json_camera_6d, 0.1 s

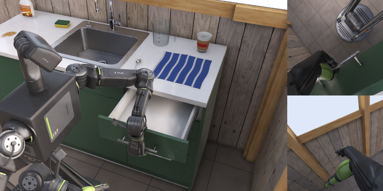R -86 299 794, 76 20 62, 46 51 -73, 96, tips 15 -12 123, 21 106 124, 4 106 125, -13 107 122, -28 104 102. L -25 238 1346, 26 12 96, 28 -96 4, 0, tips 15 -41 123, 21 -49 125, 4 -46 122, -12 -48 121, -29 -55 110. Camera 1832, 1 -78 -63
{"right": {"position": [-0.086, 0.299, 0.794], "rotation": [0.460, -0.835, -0.302, 0.455, 0.514, -0.727], "gripper": 0.096, "thumb": [0.015, -0.012, 0.123], "index": [0.021, 0.106, 0.124], "middle": [0.004, 0.106, 0.125], "ring": [-0.013, 0.107, 0.122], "little": [-0.028, 0.104, 0.102]}, "left": {"position": [-0.025, 0.238, 1.346], "rotation": [-0.923, -0.256, 0.285, 0.280, -0.959, 0.044], "gripper": 0.000, "thumb": [0.015, -0.041, 0.123], "index": [0.021, -0.049, 0.125], "middle": [0.004, -0.046, 0.122], "ring": [-0.012, -0.048, 0.121], "little": [-0.029, -0.055, 0.110]}}

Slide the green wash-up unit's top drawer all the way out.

{"right": {"position": [-0.086, 0.299, 0.794], "rotation": [0.459, -0.835, -0.302, 0.455, 0.513, -0.728], "gripper": 0.096, "thumb": [0.015, -0.012, 0.123], "index": [0.021, 0.106, 0.124], "middle": [0.004, 0.106, 0.125], "ring": [-0.013, 0.107, 0.122], "little": [-0.028, 0.104, 0.102]}, "left": {"position": [-0.045, 0.268, 1.305], "rotation": [-0.925, -0.249, 0.288, 0.284, -0.955, 0.088], "gripper": 0.000, "thumb": [0.021, -0.078, 0.102], "index": [0.019, -0.029, 0.114], "middle": [0.005, -0.042, 0.119], "ring": [-0.011, -0.044, 0.119], "little": [-0.027, -0.051, 0.109]}}
